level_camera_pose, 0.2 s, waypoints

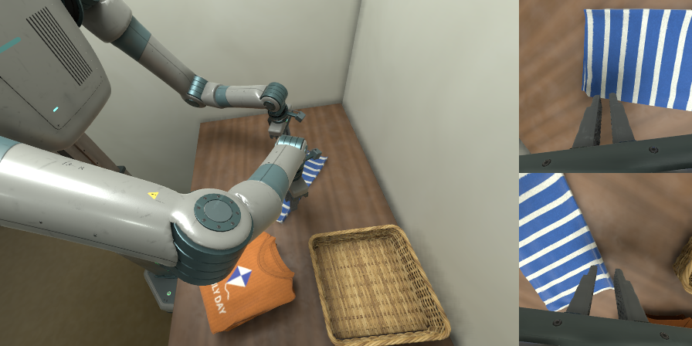R 22 690 399, -1 100 0, 35 0 -94, 29. L 30 688 675, 14 98 15, -38 20 -90, 14. Base. Camera 764, -10 79 61, 99 12 0
R506673350499600500535500406029 L507672419514598515462520410014 B500500500

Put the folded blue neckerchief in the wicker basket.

R508673354499600500518500402032 L505672415516598510458516411017
